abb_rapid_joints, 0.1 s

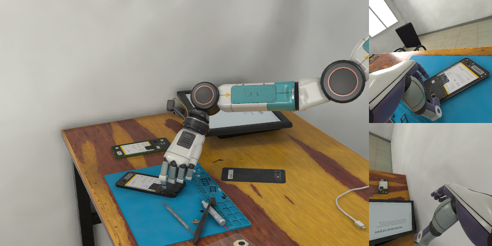R joints 109 22 -84 98 -108 91 -106, 540 13 493, 0 0 -100, 100 0 0, 93, tips 15 -10 122, 21 103 119, 4 105 123, -13 105 119, -28 101 98. L joints 34 21 -1 51 -18 -69 91, 584 498 23, 21 -1 -98, 1 -100 1, 32, tips 15 -12 110, 15 -83 111, 7 -35 85, -9 -31 77, -18 -32 69. Torso joints 481. Camera 44 1599 692, 38 -84 -39, -91 -40 -2
T_ROB_R: MoveAbsJ [109.2,22.3,-84.1,97.5,-107.9,90.8,-105.9], vmax, fine, tool0;
T_ROB_R: g_MoveTo 93.1;
T_ROB_R: Set_thumb [14.8,-9.7,122.0];
T_ROB_R: Set_index [21.3,103.4,119.1];
T_ROB_R: Set_middle [3.9,105.1,122.9];
T_ROB_R: Set_ring [-12.6,105.4,119.5];
T_ROB_R: Set_little [-28.4,101.5,98.4];
T_ROB_L: MoveAbsJ [33.9,20.8,-0.7,51.2,-17.8,-69.4,90.7], vmax, fine, tool0;
T_ROB_L: g_MoveTo 31.8;
T_ROB_L: Set_thumb [15.3,-12.3,110.1];
T_ROB_L: Set_index [15.4,-82.7,110.9];
T_ROB_L: Set_middle [6.6,-35.4,84.9];
T_ROB_L: Set_ring [-8.7,-30.7,76.9];
T_ROB_L: Set_little [-18.0,-31.5,68.6];
Set_torso [480.8];

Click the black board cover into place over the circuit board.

T_ROB_R: MoveAbsJ [109.3,22.4,-84.0,97.6,-107.9,90.8,-105.8], vmax, fine, tool0;
T_ROB_L: MoveAbsJ [39.7,20.5,-2.3,42.0,-18.5,-70.1,88.5], vmax, fine, tool0;
T_ROB_L: g_MoveTo 19.7;
T_ROB_L: Set_thumb [16.4,-22.0,104.6];
T_ROB_L: Set_index [16.5,-74.0,105.2];
T_ROB_L: Set_middle [6.6,-36.4,86.7];
T_ROB_L: Set_ring [-9.1,-31.1,77.5];
T_ROB_L: Set_little [-17.8,-32.3,70.5];
